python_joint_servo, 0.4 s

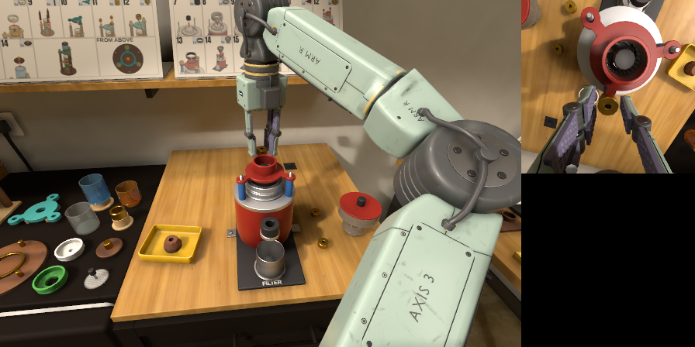R joints 48 116 -71 82 -65 111 19, 728 -13 208, -1 0 -100, -40 91 0, 30. Torso joints 618. Base. Head -1 35. Camera 244 -2 475, 82 -1 -57, -2 -100 0
arm.servo_j([0.840, 2.024, -1.242, 1.432, -1.134, 1.931, 0.333])
arm.gripper.move(0.030)
torso.move(0.618)
base.move(0.000, 0.000, 0.000)
head.move(-0.018, 0.612)

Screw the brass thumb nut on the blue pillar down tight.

arm.servo_j([0.818, 1.972, -1.185, 1.432, -1.192, 1.984, -0.568])
head.move(-0.020, 0.611)
